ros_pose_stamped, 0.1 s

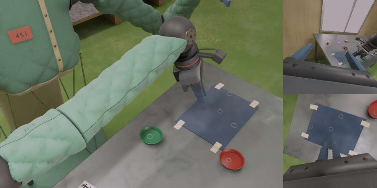R 643 244 866, 29 25 -92, 65 -76 0, 14. L 538 520 1023, 93 -35 -11, -36 -93 -2, 110. Camera 1034 -293 1501, -55 46 -70, 64 77 -1
right_pose: {position: {x: 0.6426, y: 0.2443, z: 0.8664}, orientation: {x: -0.919, y: -0.342, z: -0.183, w: 0.069}}
right_gripper: {position: 0.0139}
left_pose: {position: {x: 0.5380, y: 0.5204, z: 1.0233}, orientation: {x: 0.732, y: -0.141, z: 0.657, w: 0.114}}
left_gripper: {position: 0.1100}

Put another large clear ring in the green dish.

right_pose: {position: {x: 0.6423, y: 0.2360, z: 0.8700}, orientation: {x: -0.921, y: -0.338, z: -0.183, w: 0.068}}
right_gripper: {position: 0.0126}
left_pose: {position: {x: 0.5379, y: 0.5205, z: 1.0233}, orientation: {x: 0.731, y: -0.141, z: 0.658, w: 0.113}}
